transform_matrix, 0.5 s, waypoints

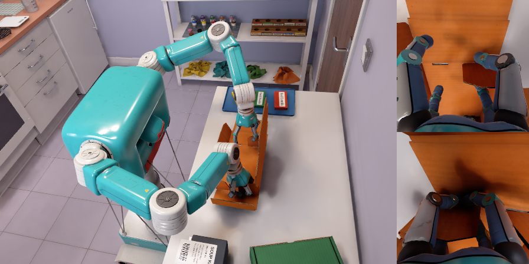R 503 -122 12, 29 0 -96, -67 71 -21, 3, tips 0 -9 120, 8 0 119, 0 7 119, -8 0 119. L 478 125 54, 7 -1 -100, 69 72 4, 76, tips 0 30 123, 61 0 125, 0 -59 125, -33 0 124. Base. Camera 592 -751 973, -25 66 -71, 96 24 -11
right matrix: -0.681 -0.672 0.291 0.503 -0.703 0.711 -0.003 -0.122 -0.205 -0.207 -0.957 0.012; gripper: 0.003; thumb: 0.000 -0.009 0.120; index: 0.008 0.000 0.119; middle: 0.000 0.007 0.119; ring: -0.008 0.000 0.119
left matrix: -0.717 0.694 0.067 0.478 0.695 0.719 -0.006 0.125 -0.053 0.043 -0.998 0.054; gripper: 0.076; thumb: 0.000 0.030 0.123; index: 0.061 0.000 0.125; middle: 0.000 -0.059 0.125; ring: -0.033 0.000 0.124
base: 0.000 0.000 0.000

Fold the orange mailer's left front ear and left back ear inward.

right matrix: -0.684 -0.675 0.277 0.503 -0.704 0.710 -0.008 -0.123 -0.191 -0.201 -0.961 -0.004; gripper: 0.000; thumb: 0.000 -0.004 0.118; index: 0.002 0.000 0.116; middle: 0.000 0.001 0.116; ring: -0.002 0.000 0.116
left matrix: -0.851 0.525 -0.009 0.408 0.525 0.851 0.003 0.184 0.009 -0.002 -1.000 0.090; gripper: 0.063; thumb: 0.000 0.038 0.123; index: 0.038 0.000 0.123; middle: 0.000 -0.038 0.123; ring: -0.038 0.000 0.123
